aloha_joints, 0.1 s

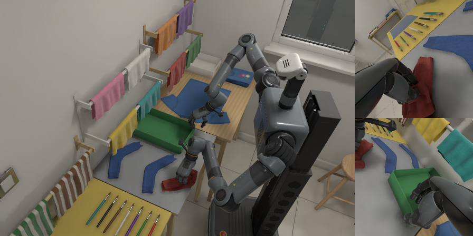R joints 99 92 -124 136 -143 38 -102, 408 -212 126, -1 -1 -100, 97 22 -1, 35, tips 17 21 124, 26 72 125, 6 72 125, -15 73 121. L joints 37 35 -71 109 25 -113 141, 463 108 36, -3 -5 -100, -39 -92 6, 3, tips 17 -36 124, 24 -57 125, 6 -55 125, -13 -54 122. Torso joints 668. Base. Camera 465 1039 1346, 4 -73 -68, -99 -12 7
[0.648, 0.602, -1.246, 1.900, 0.440, -1.970, 2.468, 0.04, 0.017, -0.036, 0.124, 0.024, -0.057, 0.125, 0.006, -0.055, 0.125, -0.013, -0.054, 0.122, 1.729, 1.597, -2.169, 2.367, -2.497, 0.656, -1.772, 0.36, 0.017, 0.021, 0.124, 0.026, 0.072, 0.125, 0.006, 0.072, 0.125, -0.015, 0.073, 0.121, 0.668, 0.000, 0.000, 0.000]

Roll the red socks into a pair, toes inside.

[0.649, 0.600, -1.244, 1.904, 0.441, -1.976, 2.468, 0.00, 0.017, -0.041, 0.124, 0.023, -0.051, 0.125, 0.006, -0.049, 0.125, -0.012, -0.048, 0.121, 1.729, 1.598, -2.169, 2.367, -2.497, 0.656, -1.772, 0.37, 0.017, 0.020, 0.124, 0.026, 0.073, 0.125, 0.006, 0.072, 0.125, -0.015, 0.073, 0.121, 0.668, 0.000, 0.000, 0.000]
